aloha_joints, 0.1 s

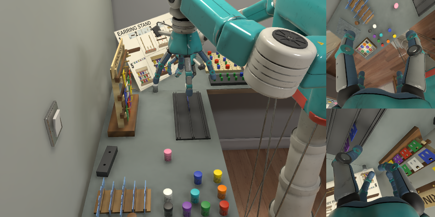R joints 14 60 -25 123 40 -83 55, 422 -369 189, 43 -7 -90, 89 -16 44, 72, tips 0 -58 123, 1 0 118, 0 28 123, -30 0 123. L joints 91 42 -62 92 -81 102 -19, 456 120 428, 0 0 -100, 1 -100 0, 126, tips 0 73 123, 73 0 123, 0 -73 123, -73 0 123. Torso joints 590. Base. Camera 559 861 812, -5 -84 -54, -100 8 -3
[1.590, 0.736, -1.086, 1.610, -1.418, 1.781, -0.329, 1.00, 0.000, 0.073, 0.123, 0.073, 0.000, 0.123, 0.000, -0.073, 0.123, -0.073, 0.000, 0.123, 0.250, 1.039, -0.436, 2.155, 0.690, -1.454, 0.964, 0.57, 0.000, -0.058, 0.123, 0.001, 0.000, 0.118, 0.000, 0.028, 0.123, -0.030, 0.000, 0.123, 0.590, 0.000, 0.000, 0.000]

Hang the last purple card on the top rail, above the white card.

[1.590, 0.736, -1.086, 1.610, -1.418, 1.781, -0.329, 1.00, 0.000, 0.073, 0.123, 0.073, 0.000, 0.123, 0.000, -0.073, 0.123, -0.073, 0.000, 0.123, 0.135, 1.119, -0.388, 2.133, 0.818, -1.394, 0.891, 0.57, 0.000, -0.057, 0.123, 0.001, 0.000, 0.119, 0.000, 0.028, 0.123, -0.030, 0.000, 0.123, 0.590, 0.000, 0.000, 0.000]
